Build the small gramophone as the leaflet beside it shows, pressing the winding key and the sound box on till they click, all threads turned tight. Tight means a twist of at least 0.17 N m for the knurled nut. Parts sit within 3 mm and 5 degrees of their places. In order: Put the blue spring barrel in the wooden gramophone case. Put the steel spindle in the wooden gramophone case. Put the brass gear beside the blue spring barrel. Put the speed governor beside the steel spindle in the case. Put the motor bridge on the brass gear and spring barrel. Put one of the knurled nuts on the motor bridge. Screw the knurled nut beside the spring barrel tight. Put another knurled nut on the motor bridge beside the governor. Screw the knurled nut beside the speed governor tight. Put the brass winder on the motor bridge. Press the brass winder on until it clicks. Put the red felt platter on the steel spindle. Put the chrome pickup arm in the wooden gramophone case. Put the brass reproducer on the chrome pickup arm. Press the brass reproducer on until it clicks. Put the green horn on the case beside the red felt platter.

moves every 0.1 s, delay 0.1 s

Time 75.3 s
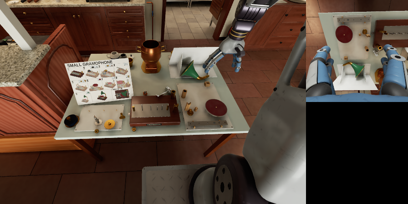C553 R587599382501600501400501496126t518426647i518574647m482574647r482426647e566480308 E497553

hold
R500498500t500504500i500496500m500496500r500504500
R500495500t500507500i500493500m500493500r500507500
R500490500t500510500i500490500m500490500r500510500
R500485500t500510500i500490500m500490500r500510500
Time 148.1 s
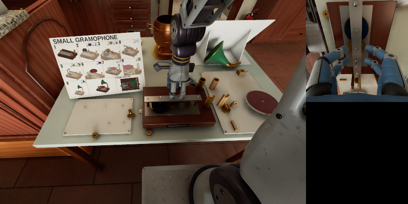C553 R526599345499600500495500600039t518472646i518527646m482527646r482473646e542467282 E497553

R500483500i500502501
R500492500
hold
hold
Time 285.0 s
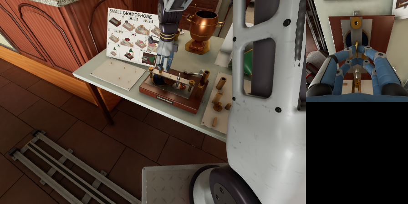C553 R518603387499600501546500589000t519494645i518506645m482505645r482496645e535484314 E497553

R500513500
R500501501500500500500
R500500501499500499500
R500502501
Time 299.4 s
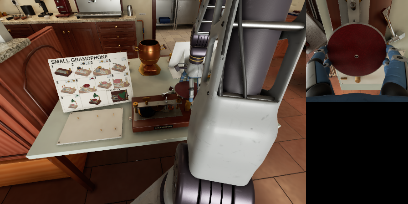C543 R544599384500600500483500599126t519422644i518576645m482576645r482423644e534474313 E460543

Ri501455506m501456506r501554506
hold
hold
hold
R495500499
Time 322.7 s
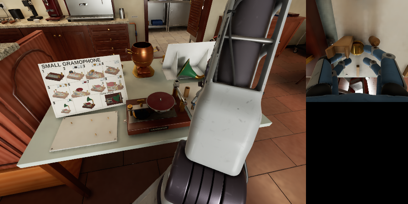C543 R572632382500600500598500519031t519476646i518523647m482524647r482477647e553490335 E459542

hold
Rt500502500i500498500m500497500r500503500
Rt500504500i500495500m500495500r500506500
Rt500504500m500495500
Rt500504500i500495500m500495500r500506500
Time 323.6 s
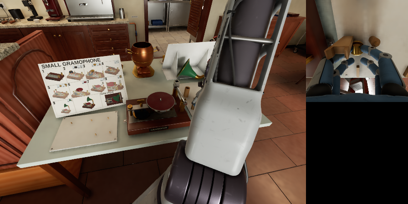C543 R572632382500600500598500519017t519483646i518516647m482516647r482486647e553490335 E459542

Rt500499500i500500499m500495500r500506500
Ri500500499m500494500
Rm500494500r500505500
Rm500494500
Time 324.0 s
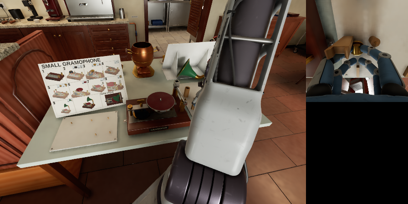C543 R572632382500600500598500519017t519483647i518516646m482509647r482493647e553490335 E459542

Rt500505498i500494498m500494497r500506497
Rt500512496i500485494m500486492r500515492
Rt500517493i500477490m500479487r500523487
Ri500478490m500479488
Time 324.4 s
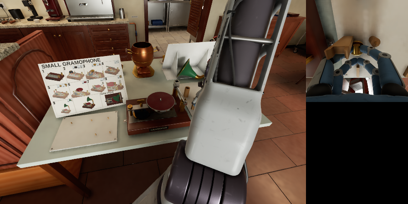C543 R572632382500600500598500519011t519486646i518513646m482506646r482495646e553490335 E459542

Ri500478490
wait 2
R502495497
R505490495
R512485492
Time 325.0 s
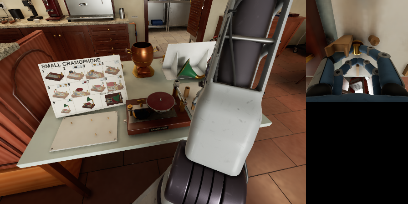C543 R573630381500600500598500519011t519486646i518513646m482506646r482496646e553488333 E459542

R520484490500499500500
R529493491500497500500
R533505494500495500500
R528509497500496500500
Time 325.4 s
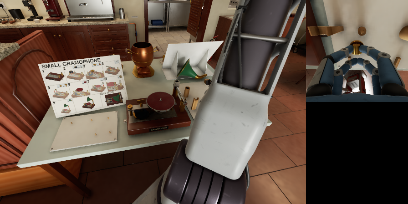C543 R585627377500600500597500524011t519486646i518513646m482506646r482496646e559487330 E459542

R518506498500498500500
R508503499
hold
hold
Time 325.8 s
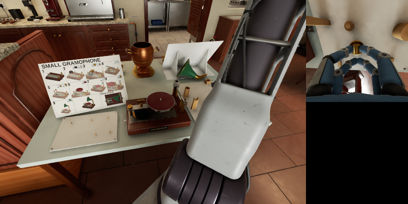C543 R590629377500600500597500525011t519486646i518513646m482506646r482496646e562489330 E459542

hold
R500501500
R500503500
R500505500
R500505500
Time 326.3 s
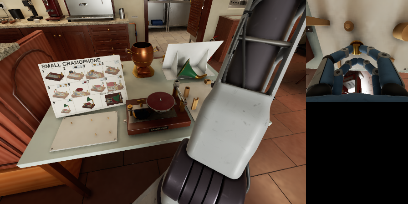C543 R590630377500600500597500525011t519486646i518513646m482506646r482496646e562489331 E459542

R500505500
R500505500
R500505500
hold
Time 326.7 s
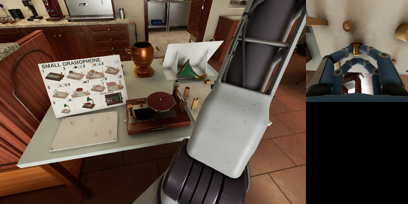C543 R590632377500600500597500525011t519486646i518513646m482506646r482496646e563491332 E459542

R500500500
hold
R500500500
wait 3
Rt500508497i500489496m500489495r500511495
Rt500499500i500499500m500499500r500501500
Ri500501500m500501500r500499500
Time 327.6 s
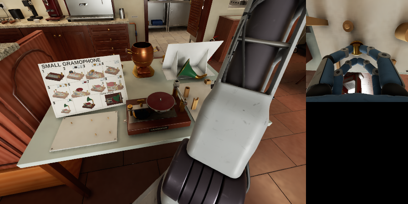C543 R590632377500600500597500525013t519485646i518513646m482507646r482495646e563491332 E459542

hold
Rt500500499i500501499m500500499r500500499
Rt500499500m500501500r500499500
Rt500495500i500504500m500504500r500495500
Rt500492500i500508500m500511500r500489500
Ri500507501m500512500r500487500
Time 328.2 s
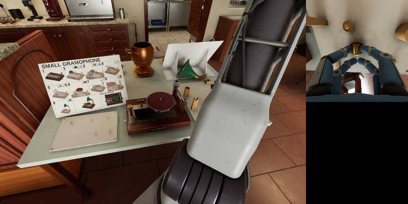C543 R590632377500600500597500525020t519481646i518517646m482510646r482491646e563491332 E459542

Rt500497500r500489500
Rt500501501i500500501
hold
Rt500502500i500499500
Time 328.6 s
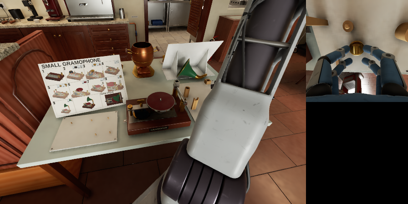C543 R590632377500600500597500525028t519477647i518521647m482521646r482479646e563491332 E459542

hold
Rt500501500
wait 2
R499495501
R499489502499499499500t500498500i500502500m500503500r500498500
R498489505490499497500
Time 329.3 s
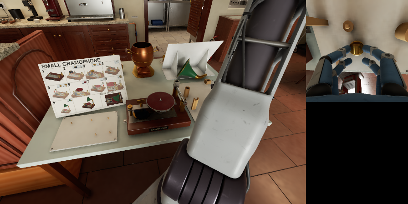C543 R589631377500600500597500525027t519478647i518521647m482521646r482479646e562490332 E459542

R497492508480499495500i500502500
R497496511473499493500
R497496513470499491500
R496498514468499490500
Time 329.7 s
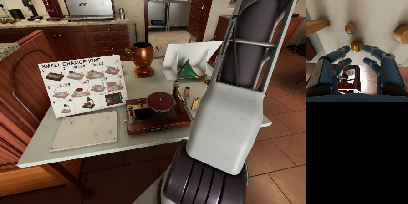C543 R589627380508595470596500527031t519476647i518523647m482524646r482477646e557499344 E459542

R496498513467499491500
R497499512469499492500
R497499511474499493500
R497500507481499495500
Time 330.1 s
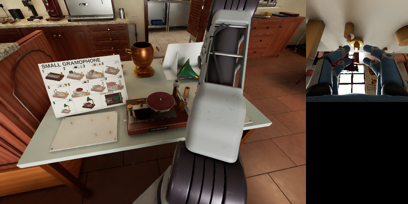C543 R588625384520570431596500528031t519476647i518523647m482524646r482477646e554520362 E459542

R498500504488500497500
R500500501494500498500
hold
hold
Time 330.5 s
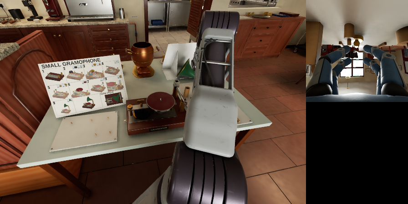C543 R587624386523558422596500528031t519476647i518523647m482524646r482477646e553527366 E459542

hold
R500502498
R502505494500499501500
R504509489
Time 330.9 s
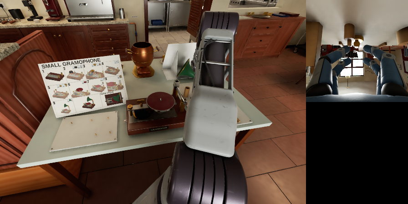C543 R587625384523558422596500529031t519476647i518523647m482524646r482477646e554527366 E459542

R504511486500499500500
R503509488
R503506492500499500500
hold
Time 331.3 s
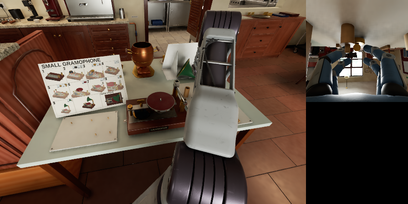C543 R589629380524557422595501530031t519476647i518523647m482524646r482477646e555526365 E459542

R500501499
hold
Rt500504500i500496500m500497500r500503500
Rt500505500i500495500m500496500r500504500
Rt500505500i500495500m500496500
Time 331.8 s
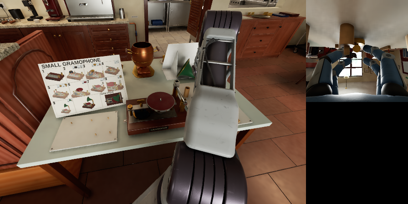C543 R589630379524558422595501530028t519478647i518522647m482523646r482478646e555526365 E459542

Rt500505500i500495500m500496500r500504500
Rt500505500i500495500m500496500r500504500
Rt500505500i500495500m500496500r500504500
Rt500505500i500495500m500496500r500504500
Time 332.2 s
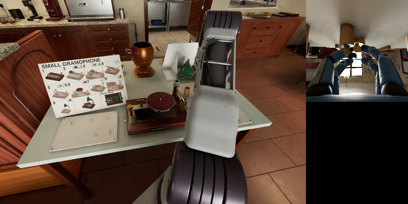C543 R589630379524558422595501530016t519485647i518516647m482517646r482483646e555526365 E459542

Rt500500499i500500499m500496500r500504500
Ri500500499m500496500r500504500
Rm500496500r500504500
Rm500496500r500504500
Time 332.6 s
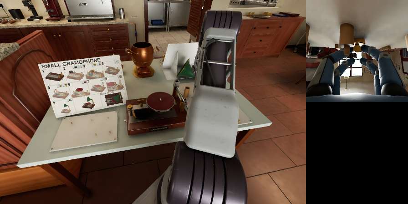C543 R589630379524558422595501530017t519484646i518517647m482513646r482487646e555526365 E459542

Rm500496500r500504500
Rt500499500m500496500r500504500
Rm500495500r500504500
Rm500495500r500504500
